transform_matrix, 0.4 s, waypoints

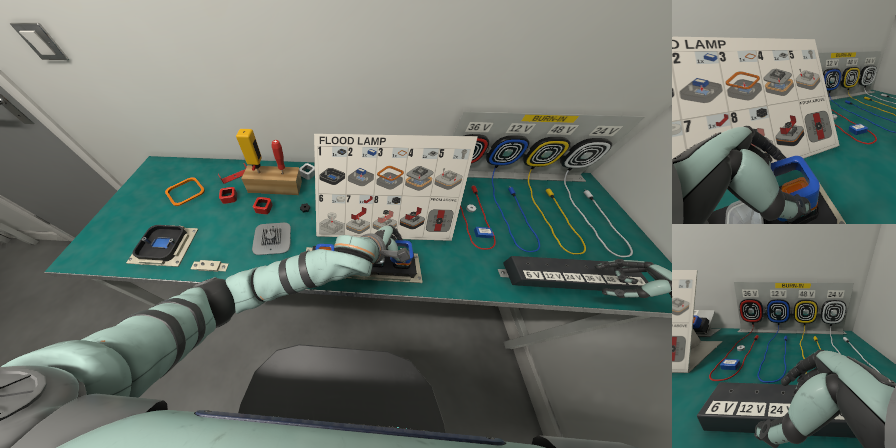R 359 -588 110, 22 66 -72, 95 -31 0, 34, tips 13 7 104, 12 70 105, 5 37 62. L 413 -139 102, 0 -67 -74, -100 -1 1, 31, tips 11 -9 104, 11 -67 105, 5 -38 53. Base. Camera 115 3 597, 59 5 -80, 7 -100 -1
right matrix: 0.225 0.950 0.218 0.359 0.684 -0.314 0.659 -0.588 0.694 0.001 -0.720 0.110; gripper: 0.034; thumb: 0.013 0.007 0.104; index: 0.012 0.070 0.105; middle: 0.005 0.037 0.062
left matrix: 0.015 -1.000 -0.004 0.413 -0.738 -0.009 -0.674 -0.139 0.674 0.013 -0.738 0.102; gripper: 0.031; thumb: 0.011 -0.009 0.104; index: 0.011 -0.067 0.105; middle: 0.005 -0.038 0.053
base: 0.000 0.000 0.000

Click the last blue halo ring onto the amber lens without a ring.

right matrix: 0.224 0.950 0.219 0.359 0.684 -0.313 0.659 -0.588 0.694 0.002 -0.720 0.110; index: 0.012 0.071 0.105; middle: 0.005 0.037 0.061
left matrix: 0.024 -1.000 0.004 0.413 -0.731 -0.020 -0.682 -0.151 0.682 0.013 -0.731 0.079; gripper: 0.015; thumb: 0.013 -0.040 0.098; index: 0.016 -0.036 0.096; middle: 0.005 -0.037 0.053
